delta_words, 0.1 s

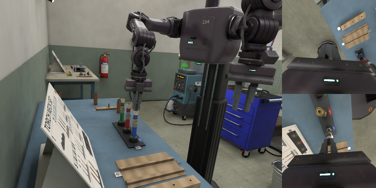R -1 260 774, -1 100 0, 98 0 21, 9. L 300 148 511, 0 100 0, -98 0 22, 20. Base. Camera 434, 2 25 97, 100 -8 0

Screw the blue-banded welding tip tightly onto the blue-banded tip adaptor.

R right 0 cw 29 close 9 L right 0 tipaway 0 B500500500
